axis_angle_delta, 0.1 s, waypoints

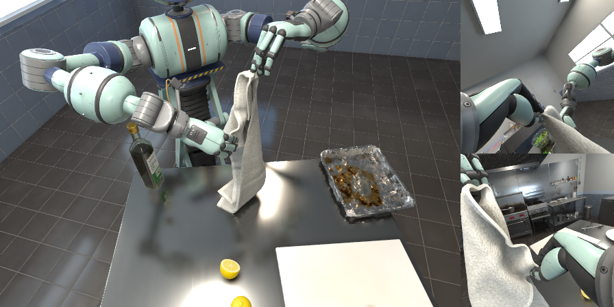R 613 -105 341, -18 67 -72, 96 28 2, 0, tips 16 38 125, 22 50 126, 6 48 126, -12 47 122. L 601 -20 513, 17 -67 -72, -18 70 -69, 0, tips 15 -41 125, 22 -53 127, 7 -44 124, -12 -47 122. Camera 1081 -341 842, -62 30 -72, 48 87 -5

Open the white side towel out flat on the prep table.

right position: 0.2 -0.8 5.4; rotation: -0.54 -0.80 -0.26 2.7; gripper: 0.0; thumb: 0.3 3.6 -1.9; index: -0.3 -2.0 -1.1; middle: -0.1 -1.1 -0.7
left position: 2.2 4.1 -1.5; rotation: -0.29 -0.12 -0.95 1.4; thumb: 0.5 -3.4 -1.7; index: -0.3 2.4 -1.1; middle: -0.2 0.6 -0.4; ring: 0.0 -0.1 0.0
